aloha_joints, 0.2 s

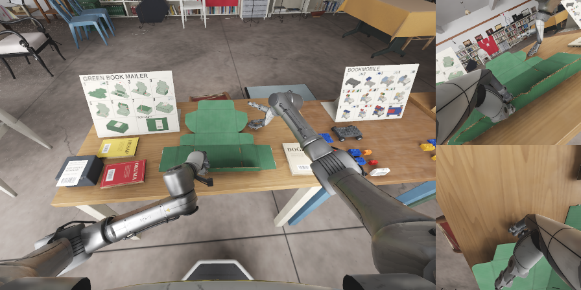R joints 46 23 -21 59 58 -64 143, 844 -184 79, 61 75 -25, -16 -19 -97, 104, tips 9 -10 133, 25 112 135, 6 113 136, -11 113 131. L joints 19 30 -60 118 -12 -70 74, 524 45 51, 20 -21 -96, -97 8 -22, 0, tips 17 -40 133, 25 -54 136, 6 -53 134, -12 -51 131. Torso joints 787. Base. Head 0 50. Camera 131 -1 681, 64 0 -77, -1 -100 0
[0.323, 0.521, -1.052, 2.068, -0.207, -1.219, 1.283, 0.00, 0.017, -0.040, 0.133, 0.025, -0.054, 0.136, 0.006, -0.053, 0.134, -0.012, -0.051, 0.131, 0.796, 0.395, -0.374, 1.026, 1.015, -1.113, 2.492, 1.00, 0.009, -0.010, 0.133, 0.025, 0.112, 0.135, 0.006, 0.113, 0.136, -0.011, 0.113, 0.131, 0.787, 0.000, 0.000, 0.000, -0.008, 0.878]

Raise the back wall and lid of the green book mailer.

[0.323, 0.519, -1.053, 2.058, -0.204, -1.217, 1.285, 0.00, 0.018, -0.075, 0.115, 0.019, -0.031, 0.124, 0.006, -0.048, 0.131, -0.011, -0.045, 0.129, 0.813, 0.340, -0.399, 1.016, 0.956, -1.093, 2.548, 1.00, 0.009, -0.010, 0.134, 0.024, 0.112, 0.135, 0.006, 0.113, 0.136, -0.011, 0.113, 0.131, 0.786, 0.000, 0.000, 0.000, -0.010, 0.877]
